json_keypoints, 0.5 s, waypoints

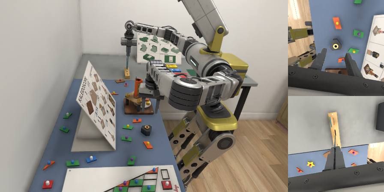R 384 -588 172, 0 0 -100, -100 -8 0, 1. L 321 116 152, 0 0 -100, 98 -22 0, 49. Base. Camera 489 899 675, -15 -86 -49, -99 12 9
{"right": {"points": [383.5, -587.1, 292.4, 394.4, -586.8, 172.4, 373.1, -588.5, 172.4]}, "left": {"points": [321.0, 115.2, 272.0, 354.4, 108.0, 151.9, 287.3, 123.2, 152.0]}, "base": [0.0, 0.0, 0.000]}

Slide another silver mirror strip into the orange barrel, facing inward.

{"right": {"points": [371.2, -457.2, 347.5, 379.5, -451.5, 227.5, 363.4, -463.3, 227.5]}, "left": {"points": [320.9, 115.3, 272.0, 354.3, 108.1, 151.9, 287.2, 123.3, 152.0]}, "base": [-0.1, 0.0, 0.000]}
